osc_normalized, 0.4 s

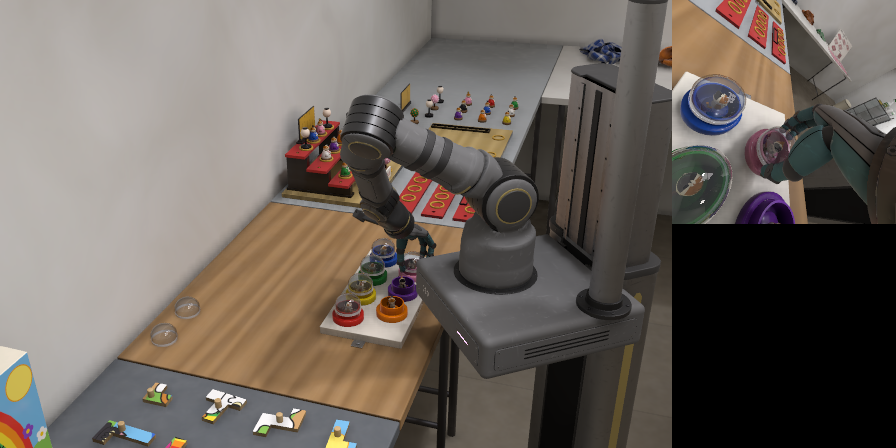R 103 -281 51, 0 0 -100, -93 -36 0, 50, tips 12 8 104, 18 71 105, 3 71 105. Base. Camera 686 1103 936, -25 -85 -46, -95 30 -3

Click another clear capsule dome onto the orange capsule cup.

[0.006, -0.003, 0.077, 0.000, 0.000, 0.000, -0.91, 0.000, -0.077, 0.000, 0.000, 0.076, 0.000, 0.006, 0.076, 0.000, 0.000, 0.000, 0.000]
